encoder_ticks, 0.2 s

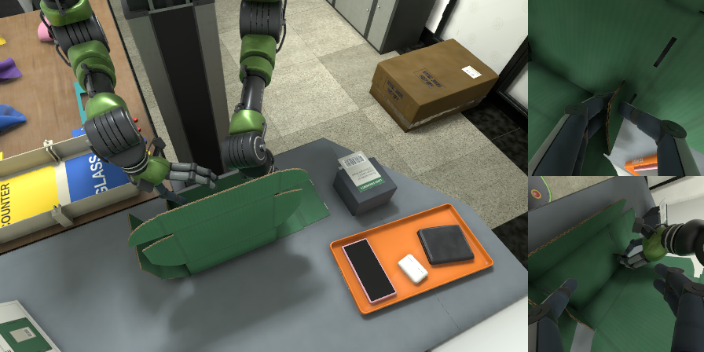R joints -7 -11 109 6 -95 -61, 431 -76 150, 27 68 -68, 25 64 73, 106, tips 0 -63 145, 12 60 147, -12 60 147. L joints -26 5 78 -24 -87 -35, 507 58 38, 39 -22 -89, -28 89 -35, 0, tips 0 10 138, 12 -2 146, -12 -1 145. Torso joints 823. Base. Camera 861 -60 821, -52 18 -84, 34 94 0
1967,1928,3290,2117,963,1355,106,0,-63,145,12,60,147,-12,60,147,1754,2101,2933,1770,1056,1645,0,0,10,138,12,-2,146,-12,-1,145,823,0,0,2048

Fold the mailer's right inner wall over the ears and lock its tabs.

1997,1850,3383,2092,940,1568,106,0,-62,146,12,61,147,-12,61,147,1759,2112,2899,1773,1070,1645,0,0,-7,131,12,22,131,-12,21,131,822,0,0,2048
